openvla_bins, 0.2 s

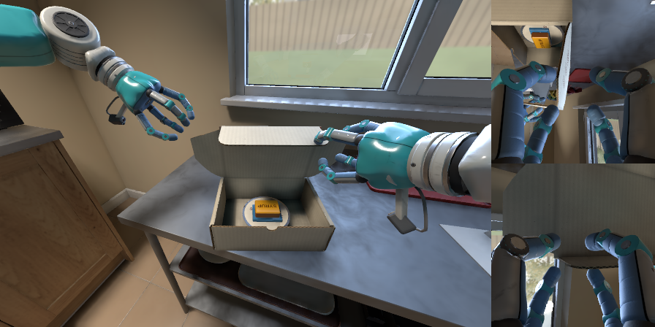R 156 -24 293, -28 -17 95, -80 -51 -33, 43, tips 0 -26 123, 25 0 123, 0 31 125, -28 0 124. L -145 -87 370, 71 59 39, -52 5 85, 48, tips 0 30 123, 31 0 123, 0 -31 123, -31 0 123. Base. Head 0 31. Camera 344, 0 -86 -52

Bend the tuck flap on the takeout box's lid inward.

160 128 130 117 98 96 88 128 127 128 129 128 128 128 129 128 130 128 127 128 128 128 128 128 128 96 128 128 128 128 128 128 128 128 128 128 128 128 128 128 128 128 128
